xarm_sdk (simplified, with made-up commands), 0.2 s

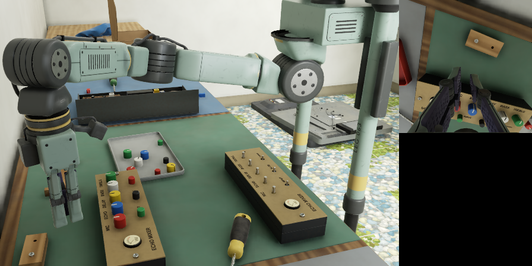R 795 277 99, -2 0 -100, 27 -96 -1, 15. Base. Camera 754 891 487, -27 -88 -40, -95 30 -1
arm.set_servo_cartesian([795.0, 276.6, 99.4, -179.5, 0.9, 15.9])
arm.set_gripper_position(110)
base.move(0.0, 0.0, 0.0)

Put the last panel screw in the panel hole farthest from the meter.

arm.set_servo_cartesian([840.3, 270.7, 80.4, -180.1, 0.0, 20.3])
base.move(-0.1, 0.0, 0.0)
